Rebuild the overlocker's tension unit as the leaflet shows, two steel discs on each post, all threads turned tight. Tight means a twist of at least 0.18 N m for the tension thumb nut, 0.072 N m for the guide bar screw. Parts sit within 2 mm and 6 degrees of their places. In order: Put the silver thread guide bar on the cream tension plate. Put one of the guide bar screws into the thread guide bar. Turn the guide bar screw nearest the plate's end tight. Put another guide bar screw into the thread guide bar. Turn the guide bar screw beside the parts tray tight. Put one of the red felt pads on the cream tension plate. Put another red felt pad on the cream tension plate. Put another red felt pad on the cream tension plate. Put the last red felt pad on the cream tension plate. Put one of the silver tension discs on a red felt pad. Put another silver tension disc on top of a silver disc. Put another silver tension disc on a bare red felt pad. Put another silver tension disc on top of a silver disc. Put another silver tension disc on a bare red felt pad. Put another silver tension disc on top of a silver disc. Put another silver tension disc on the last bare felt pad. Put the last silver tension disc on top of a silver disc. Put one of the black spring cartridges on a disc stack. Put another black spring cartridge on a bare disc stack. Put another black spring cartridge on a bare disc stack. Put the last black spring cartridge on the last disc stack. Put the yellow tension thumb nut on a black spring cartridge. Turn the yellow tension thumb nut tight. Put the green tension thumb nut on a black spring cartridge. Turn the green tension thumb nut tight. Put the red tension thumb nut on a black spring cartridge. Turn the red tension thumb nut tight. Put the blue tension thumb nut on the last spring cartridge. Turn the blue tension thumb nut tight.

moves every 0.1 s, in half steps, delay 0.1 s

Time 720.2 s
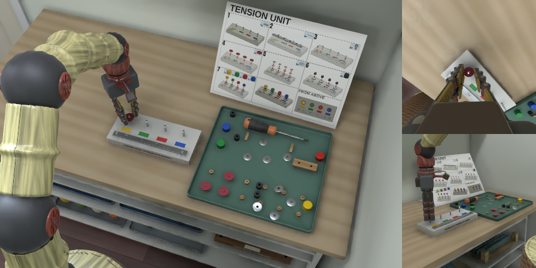C555 R441767459500600500585500552026e430635374

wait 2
R502496496
R502496494
R500496496
R498498498
hold
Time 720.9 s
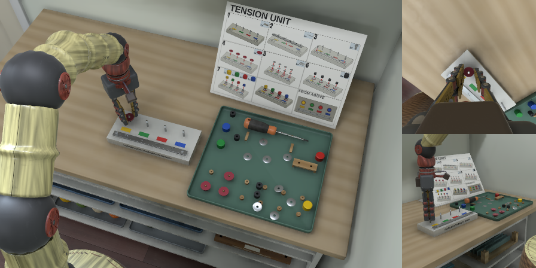C555 R441767459500600500585500552026e430635373

R498498496
R502496496
R504496498
R504498498
R502498498
